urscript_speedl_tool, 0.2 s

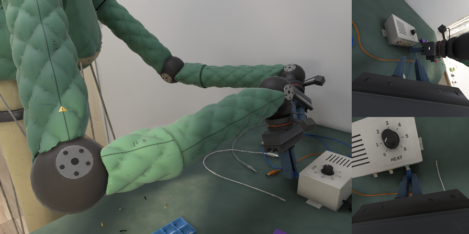R 270 420 622, 20 95 -23, -76 0 -65, 9. L 338 344 767, -21 41 -89, -78 -62 -11, 26. Camera 1252, -2 37 93, 100 6 0

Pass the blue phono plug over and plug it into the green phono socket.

speedl(in_tool([0.000, 0.002, -0.001, -0.02, 0.04, -0.01]), a=5) # right
rq_move(184) # right
speedl(in_tool([-0.002, 0.002, -0.003, 0.00, 0.00, 0.00]), a=5) # left
rq_move(195) # left
